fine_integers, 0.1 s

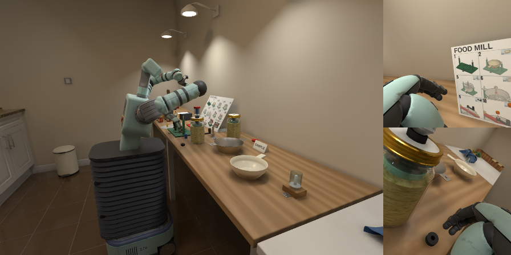R 298 -93 897, 20 5 -98, 21 -98 -1, 54, tips 13 6 105, 18 72 105, 4 73 105. L 536 308 1104, 27 -22 -94, -66 -75 -1, 81, tips 13 10 103, 18 -89 104, 3 -90 105. Base. Camera -21 -1198 1210, 34 91 -25, 93 -36 -2
29818,-9296,89658,-30801,-3321,-3189,5404,1283,595,10483,1788,7226,10547,375,7293,10537,53558,30809,110450,27948,-10507,5028,8060,1272,1033,10331,1781,-8910,10424,344,-8961,10523,0,0,0

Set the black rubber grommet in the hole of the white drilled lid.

29831,-9314,89616,-30798,-3322,-3183,5457,1253,533,10461,1785,7208,10544,375,7250,10538,53591,30815,110378,27958,-10483,5004,8060,1268,1025,10334,1784,-8896,10429,342,-8945,10527,-1137,-2078,-29
